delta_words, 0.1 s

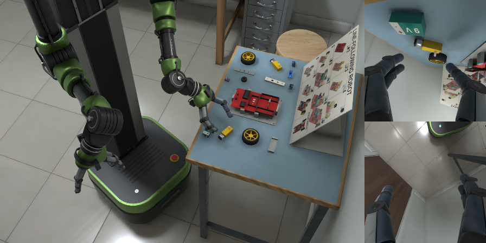R -304 1053 595, 0 100 0, 82 0 58, 126, tips 0 -75 146, 12 74 147, -12 74 147. L 89 1196 899, 56 59 -59, 66 12 74, 82, tips 0 50 146, 12 -49 147, -12 -49 147. Base. Camera 2059, -4 80 60, 100 5 0

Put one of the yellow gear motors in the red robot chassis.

R right 0t500500500i500500500m500500500 L right 2 down 4 near 1 open 1t500500500i500500500m500500500 B500500500
